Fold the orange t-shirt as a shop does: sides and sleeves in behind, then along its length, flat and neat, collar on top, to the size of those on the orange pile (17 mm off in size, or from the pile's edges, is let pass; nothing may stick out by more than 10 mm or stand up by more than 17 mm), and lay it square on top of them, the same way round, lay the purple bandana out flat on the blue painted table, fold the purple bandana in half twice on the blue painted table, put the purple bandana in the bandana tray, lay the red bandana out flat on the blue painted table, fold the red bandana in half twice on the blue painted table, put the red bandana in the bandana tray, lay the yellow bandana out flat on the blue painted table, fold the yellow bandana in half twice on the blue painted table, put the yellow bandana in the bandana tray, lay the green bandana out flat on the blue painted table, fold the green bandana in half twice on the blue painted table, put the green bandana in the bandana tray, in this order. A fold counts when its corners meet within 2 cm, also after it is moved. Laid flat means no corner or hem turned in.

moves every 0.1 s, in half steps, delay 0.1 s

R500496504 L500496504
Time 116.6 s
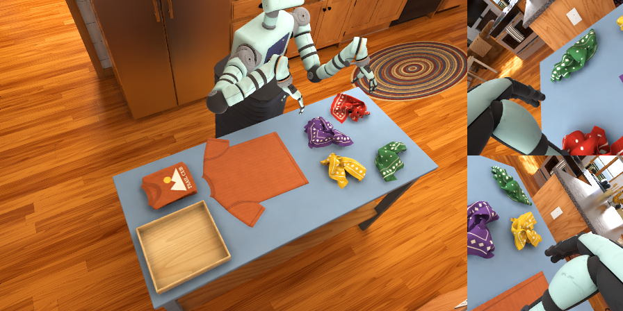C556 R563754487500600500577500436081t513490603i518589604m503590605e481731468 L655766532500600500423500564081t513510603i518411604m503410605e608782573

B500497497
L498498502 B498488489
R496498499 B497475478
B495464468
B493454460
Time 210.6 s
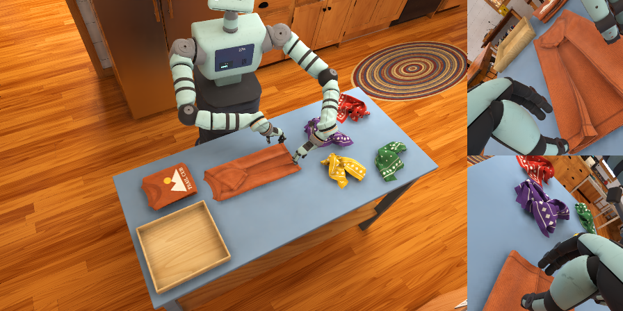C556 R549798471503600501598497520037t513515605i518564606m503564605e451747465 L576801448497600498582504557037t512486605i518436605m504436605e609752532

R525510521500478500500 L494496499500510500500
R520510518500482498500 L494498499
R516512514500488498500 L492500497500502498500
R509510509498494500500 L492504499
R505512505500496500500 L494510501500500500500
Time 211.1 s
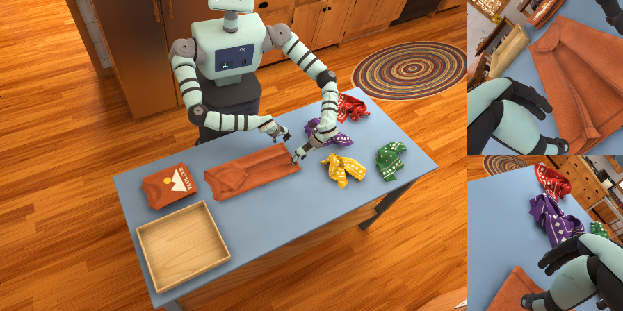C556 R556802476503600502593496536037t513515605i518564606m503564605e461751468 L574802447497600498585503552037t512486605i518436605m504436605e607753529

R500516504 L494516501
R500520504 L492520499
R500522502 L492524499
R498522502 L494524501
R498522502 L494522501
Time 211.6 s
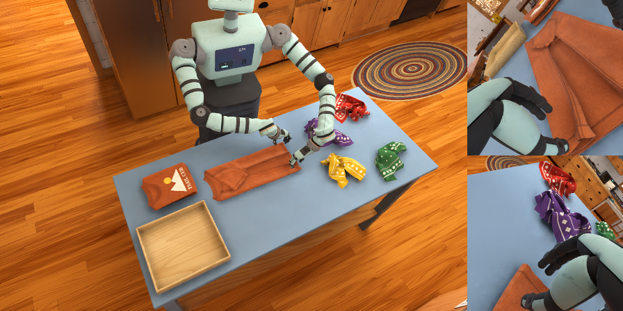C556 R557808476503600502593496537037t513515605i518564606m503564605e463755470 L573808446497600498585504552037t512486605i518436605m504436605e605756529

R498522502 L496520500
R498520502 L496518500
R498512502 L496512500
R498506502 L496506500
R498502502e504496500 L496502502
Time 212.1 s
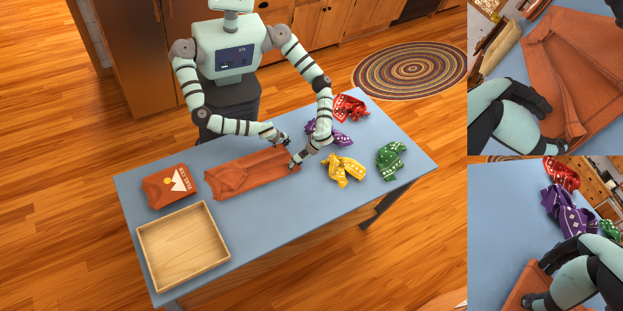C556 R557814476503600502593496537037t513515605i518564606m503564605e463758472 L573814446497600498585504552037t512486605i518436605m504436605e602759528

L498498502
hold
hold
R496498500 L496498500
R494500501 L494500501
R494500499 L494502501
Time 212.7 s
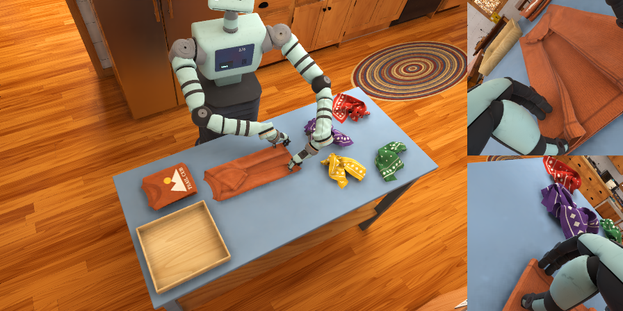C556 R557814476503600502593496537037t513514605i518564606m503564605e464758472 L573814446497600498585504552037t512486605i518436605m504436605e602759528

R494500499 L494502501
R496500500
hold
hold
Lt500499499
R498500502 L496500502
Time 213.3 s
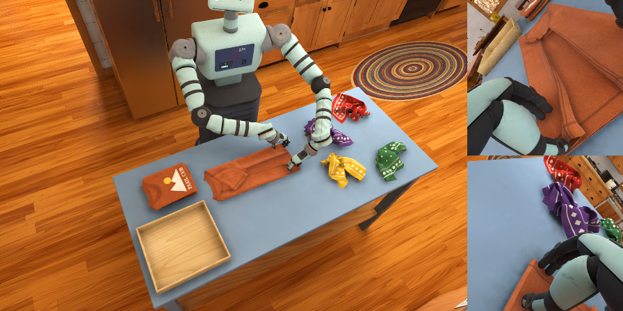C556 R557815476503600502593496537037t513515605i518564606m503564605e463758472 L572815445497600498585504552037t512486605i518436605m504436605e601760528

L496502502
R496502500i500499500 L498502500
Rt500500499 Lt501500500
L498500502m500499500
R498502502 L498502502t501500501
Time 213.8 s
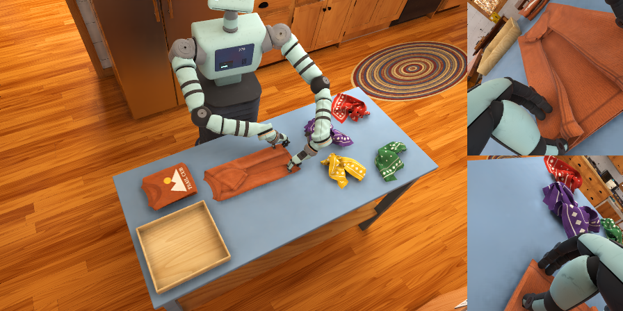C556 R556815476503600502593496537037t513515604i518564606m503565605e463758472 L572816445497600498585504552036t513485604i518436605m504436605e601760527

R498502502 Li500499500
Ri501500499m500499500
R498502500
Rt500500501
Ri500501500 Lm499499500
hold
Rm501500500
hold
Rt500502500i500499501m500498500 Lt501498500i500502500m500502500
R496504500t500505500 L496504500t501495499i500503500m501501500
Rt501514497i499492499m500496499 Lt501486497i500508499m501504499
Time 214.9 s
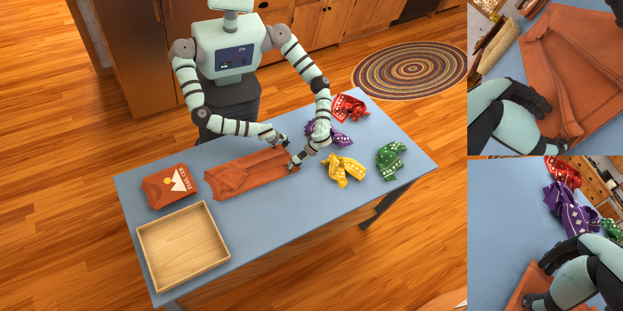C556 R557816476503600502593497537036t513515605i518564605m504564605e464758472 L572816445497600498585503552037t513485605i518436605m503436605e601760527

R494502501t502524494i499486497m500492498 L496502499t502476494i499514497m501507498
R494502499t503528490i499482495m500490497 L494502499t502473492i499517496m500509498
R494502499t502522492i500485496m500490498 Lt502479493i499515496m500509498
Rt501513495m500492499 L496500500i500511497m500508499
R494500501t501510497 L496500500t501491497
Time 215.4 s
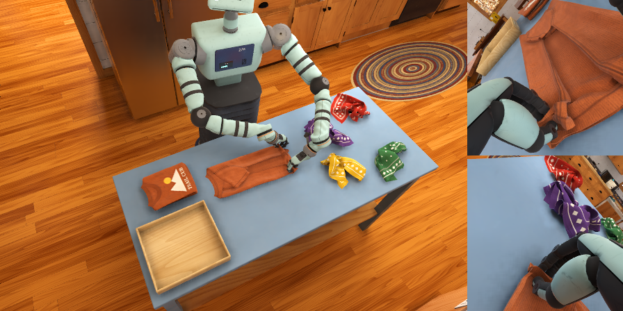C556 R556816476503600502593496537005t514536600i517552603m504555603e463759472 L571816445497600498585504552004t514463600i517448603m504445603e600760527

R494502501i499490497m500494499 L496500500m500505500
R494504499m500494499 L494500501
R492504499t501512495i499488496m500493498 L494502499t501488495i500512496m500505499
R492504499t502515493i500486495m500492498 L494502499t501485493i499514495m500506498
R492504497t502516493 L492502499i499514495m500506498
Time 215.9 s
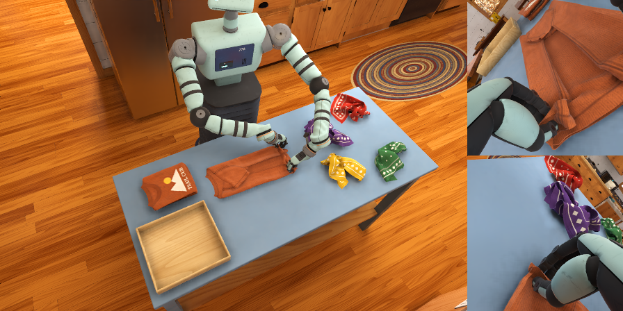C556 R555816476504600502593496537003t514536601i517551604m503552604e462759472 L570816444497600498585504552002t514464601i518449604m504449603e600760526

R490504497i500485495m501492498 L492502497t501484493i499515495m500507498
R490504497t502517492 L494504497i500515494
Rm501491497 L494504499t502483492
Rt502518492i499484494 Lt502482491i499516493m501507497
Rt502518491 L498502500
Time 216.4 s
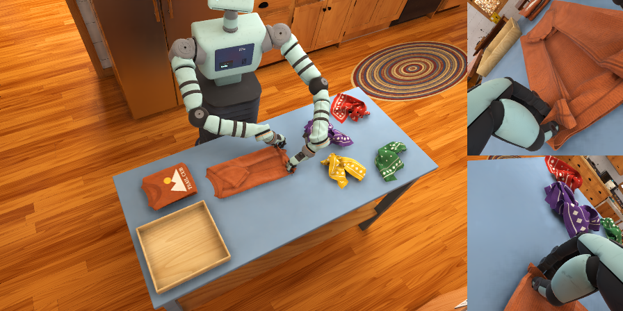C556 R554816475504600502593496537003t514536601i518551604m504551604e460759472 L569816444497600498585504552002t514464601i518450604m503450604e599760526

Rt502519491m500491497 L498502500
Ri500483493
Rm500491496
R496504499t502520490m500490496
hold
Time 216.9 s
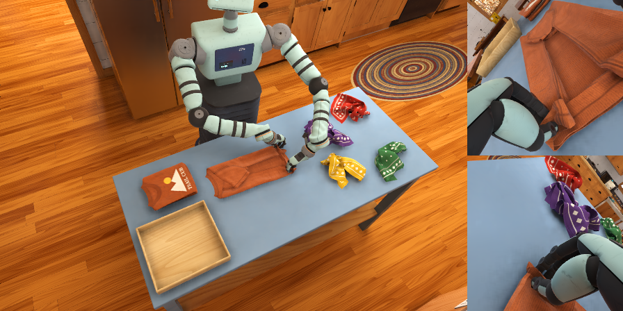C556 R554816475504600502593496537002t515535602i520549605m504550605e460759472 L569816444497600498585504552001t513464601i514450604m504450604e599760525

hold
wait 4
R496502499 L496500499
R492500499 L494498499502500498500
R490496497500502498500 L492494497501500496500
R485490496 L487488496
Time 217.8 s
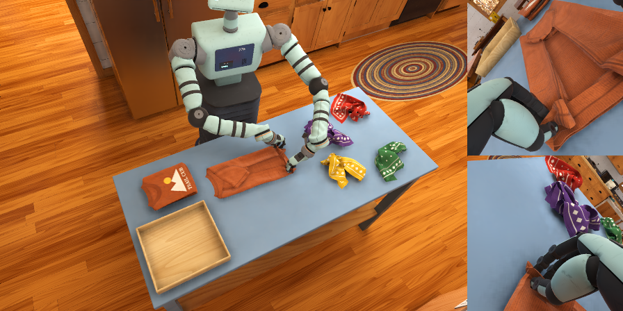C556 R553816475504600502593496537002t515535602i521549605m503550605e460759471 L568816444498600499585503552001t513464601i514450604m504450604e599760525

R483484494502500498500t501522489 L483482494501500496500
R481480494501500496500 L481478496501500494500
R479478497501502496500 L479476495501502494500
R479478495502502498500 L479476495501502494500t502481491
R479478493501500496500m501490496 L479476495501500494500
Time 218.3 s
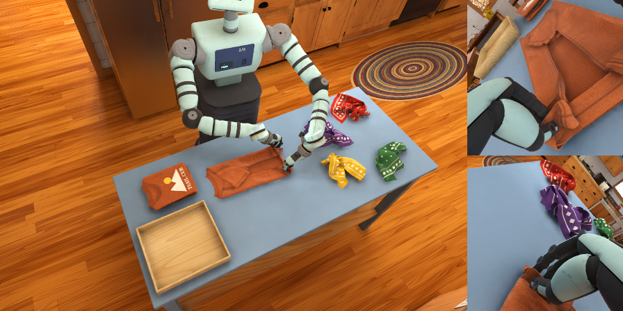C556 R549811473507600503593493535002t515535603i521548605m503550605e454758469 L564812441502600500586498551001t513464601i514450604m504451604e598757523

R477478493501500496500 L477476493501500494500
R477478493503502496500 L477478493503500494500m500507497
R479478495 L477476493
R477478493501500496500 L477476493501500496500
R477476491501500496500 L477476493501502494500
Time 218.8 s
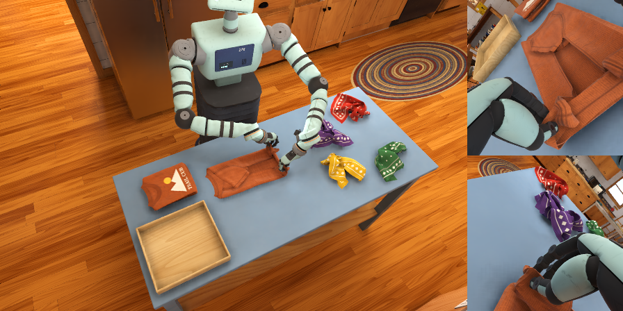C556 R544807471510599504593489534002t515535603i521548605m504549605e447756467 L559806439507600502586493551001t513464602i514450604m504451604e596753519

R475474493503500496500 L475476491503502492500
R473472491503500496500 L470472490503500492500
R470472490503502494500 L468470488501500492500
R469472490503502494500 L467470490501500492500
R468470488503500494500 L467470490503500492500
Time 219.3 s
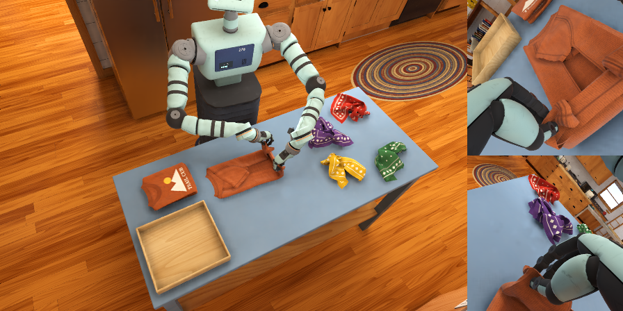C556 R536799467516599507593483533002t515535603i521548605m504550605e438755466 L551799436515599504585485550001t513464602i514450604m503451604e591748513

R468470488503500494500 L468470488503500492500
R469472490503500496500 L468472488503500492500
R470472490503500496500 L469472490503500492500
R475474491503500496500 L471474492501500492500
R477476493501500496500 L475476493501500494500
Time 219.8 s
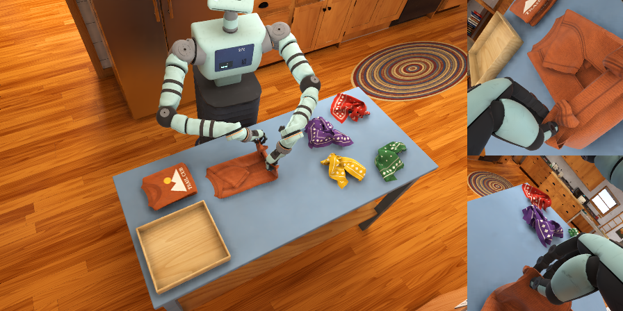C556 R528792464521597510592477532002t515535603i521549605m504550605e428753466 L543792432523597507584477550001t513464602i514450604m503451604e582741506

R479480495501500496500 L479478495501502494500
R483484496i495484493 L483482496
R490488497502500498500 L488486498500500498500
R494490499 L494492501500500498500
L498494502500500498500
